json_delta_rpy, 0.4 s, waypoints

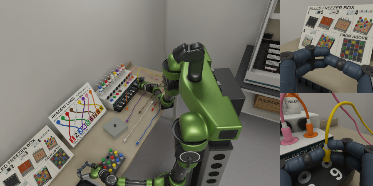R 337 -872 869, 39 -92 -7, -91 -40 8, 4, tips 0 -10 125, 12 10 129, -12 11 130. L 689 91 953, 100 -9 -2, -9 -99 -7, 0, tips 0 5 128, 12 -4 131, -12 -4 131. Base. Camera 234 731 2121, 4 -75 -67, -100 1 -7

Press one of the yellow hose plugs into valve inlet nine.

{"right": {"position": {"x": 1.3, "y": -1.6, "z": -11.3}, "grip": 0.00, "thumb": {"thumb_x": 0.0, "thumb_y": 17.2, "thumb_z": -11.4}, "index": {"index_x": 0.0, "index_y": -15.8, "index_z": -10.1}, "middle": {"middle_x": 0.0, "middle_y": -17.9, "middle_z": -11.3}}, "left": {"position": {"x": -0.1, "y": 0.5, "z": 0.0}, "rotation": {"roll": -0.1, "pitch": 0.0, "yaw": 0.0}, "thumb": {"thumb_x": 0.0, "thumb_y": 1.0, "thumb_z": -0.1}, "index": {"index_x": 0.0, "index_y": 0.7, "index_z": -0.4}, "middle": {"middle_x": 0.0, "middle_y": 0.7, "middle_z": -0.4}}, "base": {"forward": 0.0, "left": -0.1, "turn_left": 0.0}}
